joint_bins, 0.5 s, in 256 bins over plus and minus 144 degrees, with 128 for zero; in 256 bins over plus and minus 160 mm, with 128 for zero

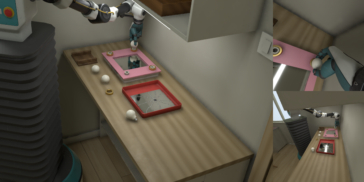R joints 47 27 38 29 -78 -45, 517 -487 90, -36 -14 -92, 85 35 -38, 36, tips 14 21 124, 24 72 126, 6 73 125, -10 40 65, -21 39 58. Torso joints 431. Base. Camera -1413 -765 1033, 83 10 -55, 16 -99 6

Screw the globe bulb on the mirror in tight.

121 127 138 116 127 182 54 129 134 126 128 124 127 128 124 126 128 128 125 128 128 126 128 128 128 128
